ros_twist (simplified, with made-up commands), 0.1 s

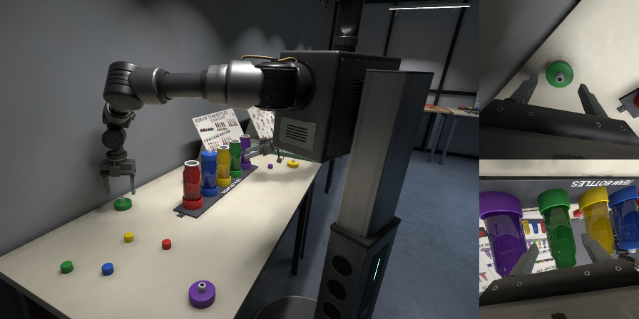R 513 -78 124, 64 64 -42, -71 71 0, 84. L 566 501 67, 0 1 -100, -53 -85 0, 79. Base. Camera -384 746 537, 71 -61 -34, -64 -77 4

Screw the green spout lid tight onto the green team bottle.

right_twist: {linear: {x: 0.001, y: -0.005, z: -0.001}, angular: {x: 0.00, y: 0.00, z: 0.00}}
right_gripper: {position: 0.084}
left_twist: {linear: {x: 0.001, y: -0.008, z: -0.071}, angular: {x: 0.00, y: 0.00, z: 0.00}}
left_gripper: {position: 0.079}
cmd_vel: {linear: {x: 0.000, y: 0.000}, angular: {z: 0.00}}
